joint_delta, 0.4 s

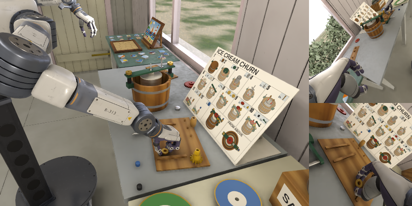R joints 80 119 -120 104 88 -14 -5, 259 -620 793, 0 0 -100, 98 -22 0, 22, tips 15 25 124, 24 61 126, 6 63 125, -10 40 66, -21 39 60. L joints 101 70 -98 112 110 -57 -25, 488 239 1012, 0 0 -100, -45 89 0, 35, tips 15 -22 125, 24 -72 126, 6 -71 125, -10 -40 66, -21 -39 60. Torso joints 673. Base. Camera -160 -980 1341, 60 60 -53, 70 -71 0

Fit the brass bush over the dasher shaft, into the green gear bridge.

R479534577540517440488483t501510498i499497498m500496499r500500497l500500497 L500500500500501500499499t500500500i500500500r500500500l500500500
